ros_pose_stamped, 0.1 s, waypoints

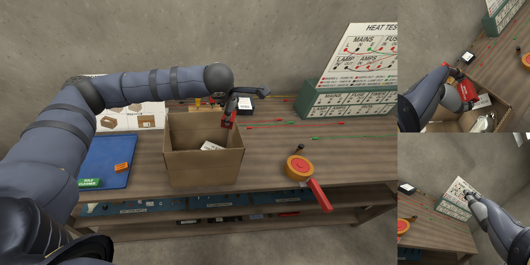R 547 -428 426, 52 11 -85, 83 18 53, 30, tips 56 104 74, 27 144 97, 4 153 102, -18 145 97, -40 123 85. L 588 120 311, 7 -5 -100, -100 -6 -6, 54, tips 16 -12 124, 24 -81 125, 7 -81 125, -10 -42 56, -22 -42 51. Base. Head 23 46. Camera 124 33 697, 64 28 -71, 40 -92 0
right_pose: {position: {x: 0.5474, y: -0.4277, z: 0.4262}, orientation: {x: 0.603, y: 0.749, z: 0.214, w: 0.174}}
right_gripper: {position: 0.0297}
right_thumb: {thumb_x: 0.0557, thumb_y: 0.1037, thumb_z: 0.0741}
right_index: {index_x: 0.0271, index_y: 0.1436, index_z: 0.0971}
right_middle: {middle_x: 0.0042, middle_y: 0.1533, middle_z: 0.1021}
right_ring: {ring_x: -0.0176, ring_y: 0.1450, ring_z: 0.0974}
right_little: {little_x: -0.0400, little_y: 0.1228, little_z: 0.0852}
left_pose: {position: {x: 0.5883, y: 0.1197, z: 0.3115}, orientation: {x: -0.728, y: 0.684, z: -0.040, w: 0.005}}
left_gripper: {position: 0.0542}
left_thumb: {thumb_x: 0.0155, thumb_y: -0.0116, thumb_z: 0.1244}
left_index: {index_x: 0.0237, index_y: -0.0808, index_z: 0.1254}
left_middle: {middle_x: 0.0067, middle_y: -0.0807, middle_z: 0.1254}
left_ring: {ring_x: -0.0104, ring_y: -0.0418, ring_z: 0.0562}
left_little: {little_x: -0.0219, little_y: -0.0417, little_z: 0.0509}
base: {forward: 0.0000, left: 0.0000, turn_left: 0.000}
head: {pan: 0.409, tilt: 0.795}

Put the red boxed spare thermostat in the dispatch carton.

right_pose: {position: {x: 0.5480, y: -0.4288, z: 0.4257}, orientation: {x: 0.603, y: 0.749, z: 0.214, w: 0.174}}
right_thumb: {thumb_x: 0.0555, thumb_y: 0.1039, thumb_z: 0.0745}
right_index: {index_x: 0.0269, index_y: 0.1431, index_z: 0.0972}
right_middle: {middle_x: 0.0043, middle_y: 0.1530, middle_z: 0.1024}
right_ring: {ring_x: -0.0174, ring_y: 0.1438, ring_z: 0.0985}
right_little: {little_x: -0.0401, little_y: 0.1227, little_z: 0.0845}
left_pose: {position: {x: 0.5874, y: 0.1109, z: 0.2739}, orientation: {x: -0.731, y: 0.681, z: -0.039, w: 0.004}}
left_gripper: {position: 0.0395}
left_thumb: {thumb_x: 0.0164, thumb_y: -0.0325, thumb_z: 0.1214}
left_index: {index_x: 0.0231, index_y: -0.0704, index_z: 0.1243}
left_middle: {middle_x: 0.0064, middle_y: -0.0692, middle_z: 0.1232}
left_ring: {ring_x: -0.0097, ring_y: -0.0412, ring_z: 0.0566}
left_little: {little_x: -0.0213, little_y: -0.0413, little_z: 0.0512}
base: {forward: -0.0001, left: 0.0000, turn_left: 0.000}
head: {pan: 0.417, tilt: 0.796}
